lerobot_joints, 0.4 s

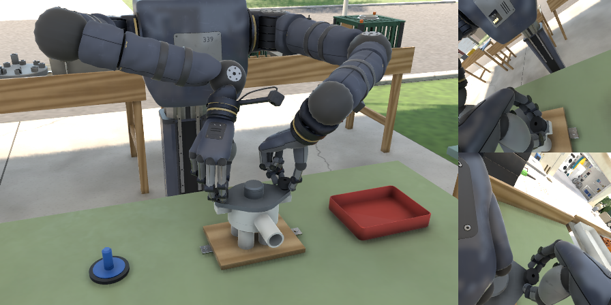R joints 103 17 -109 108 66 -92 124, 511 -50 136, 0 0 -100, 85 -52 0, 26, tips 15 25 124, 24 66 125, 7 65 126, -10 40 66, -21 39 59. L joints 89 21 -94 69 126 -98 -108, 506 86 136, 0 0 -100, 92 39 0, 24, tips 14 -25 124, 24 -64 126, 6 -65 125, -10 -40 66, -21 -39 59. Torso joints 700. Base. Camera 1221 -242 558, -87 26 -42, 28 96 0
{"right_j1.pos": 102.7, "right_j2.pos": 16.8, "right_j3.pos": -109.1, "right_j4.pos": 108.2, "right_j5.pos": 65.5, "right_j6.pos": -92.0, "right_j7.pos": 124.1, "right_grip.pos": 27, "right_thumb_x.pos": 15.4, "right_thumb_y.pos": 24.8, "right_thumb_z.pos": 124.5, "right_index_x.pos": 24.0, "right_index_y.pos": 65.8, "right_index_z.pos": 125.1, "right_middle_x.pos": 6.6, "right_middle_y.pos": 65.4, "right_middle_z.pos": 125.5, "right_ring_x.pos": -10.0, "right_ring_y.pos": 40.0, "right_ring_z.pos": 65.7, "right_little_x.pos": -21.2, "right_little_y.pos": 39.0, "right_little_z.pos": 59.3, "left_j1.pos": 89.2, "left_j2.pos": 21.4, "left_j3.pos": -94.3, "left_j4.pos": 68.8, "left_j5.pos": 126.0, "left_j6.pos": -98.1, "left_j7.pos": -108.5, "left_grip.pos": 25, "left_thumb_x.pos": 14.4, "left_thumb_y.pos": -25.2, "left_thumb_z.pos": 124.2, "left_index_x.pos": 23.9, "left_index_y.pos": -63.5, "left_index_z.pos": 125.5, "left_middle_x.pos": 6.4, "left_middle_y.pos": -64.6, "left_middle_z.pos": 125.2, "left_ring_x.pos": -9.6, "left_ring_y.pos": -39.9, "left_ring_z.pos": 65.9, "left_little_x.pos": -21.1, "left_little_y.pos": -39.0, "left_little_z.pos": 59.4, "t1.pos": 700.0, "forward.pos": 0.0, "left.pos": 0.0, "turn_left.pos": 0.0}

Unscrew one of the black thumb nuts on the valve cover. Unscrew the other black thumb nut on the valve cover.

{"right_j1.pos": 105.0, "right_j2.pos": 28.0, "right_j3.pos": -112.5, "right_j4.pos": 116.4, "right_j5.pos": 55.9, "right_j6.pos": -68.6, "right_j7.pos": 93.8, "right_grip.pos": 8, "right_thumb_x.pos": 16.6, "right_thumb_y.pos": 46.3, "right_thumb_z.pos": 118.3, "right_index_x.pos": 22.6, "right_index_y.pos": 55.5, "right_index_z.pos": 122.2, "right_middle_x.pos": 5.4, "right_middle_y.pos": 56.3, "right_middle_z.pos": 121.3, "right_ring_x.pos": -9.9, "right_ring_y.pos": 39.9, "right_ring_z.pos": 61.1, "right_little_x.pos": -20.8, "right_little_y.pos": 39.0, "right_little_z.pos": 56.3, "left_j1.pos": 90.5, "left_j2.pos": 33.2, "left_j3.pos": -96.3, "left_j4.pos": 82.5, "left_j5.pos": 127.7, "left_j6.pos": -74.3, "left_j7.pos": -78.3, "left_grip.pos": 6, "left_thumb_x.pos": 18.3, "left_thumb_y.pos": -54.7, "left_thumb_z.pos": 114.2, "left_index_x.pos": 21.5, "left_index_y.pos": -50.8, "left_index_z.pos": 120.8, "left_middle_x.pos": 5.6, "left_middle_y.pos": -52.1, "left_middle_z.pos": 119.5, "left_ring_x.pos": -9.6, "left_ring_y.pos": -39.9, "left_ring_z.pos": 60.9, "left_little_x.pos": -20.1, "left_little_y.pos": -39.0, "left_little_z.pos": 56.1, "t1.pos": 700.6, "forward.pos": -0.2, "left.pos": 0.0, "turn_left.pos": 0.0}
